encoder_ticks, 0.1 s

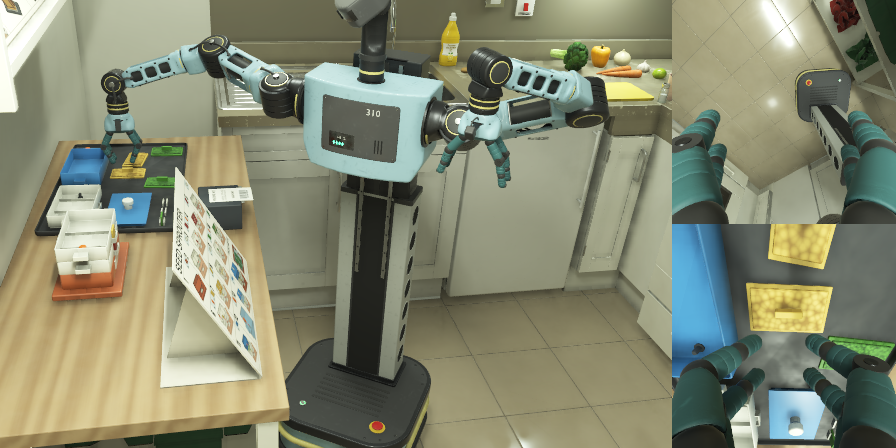R joints 71 122 -99 64 -62 73 -8, 88 -739 74, 10 7 -99, -55 84 0, 39, tips 19 -27 131, 19 27 131, -19 27 131, -19 -27 131. L joints 34 110 7 132 -47 107 -51, 259 308 325, 0 0 -100, -8 -100 0, 112, tips 19 66 131, 19 -66 131, -19 -66 131, -19 66 131. Torso joints 704. Base. Camera 1600 519 927, -81 -31 -49, -38 92 4
2857,3440,916,2780,1347,2878,1959,39,19,-27,131,19,27,131,-19,27,131,-19,-27,131,2431,3297,2133,3552,1509,3267,1472,112,19,66,131,19,-66,131,-19,-66,131,-19,66,131,704,0,0,2048

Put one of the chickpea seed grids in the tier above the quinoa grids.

2859,3442,903,2764,1355,2869,1977,39,19,-27,131,19,27,132,-19,27,132,-19,-27,132,2430,3298,2133,3552,1509,3267,1472,112,19,66,131,19,-66,131,-19,-66,131,-19,66,131,704,0,0,2048
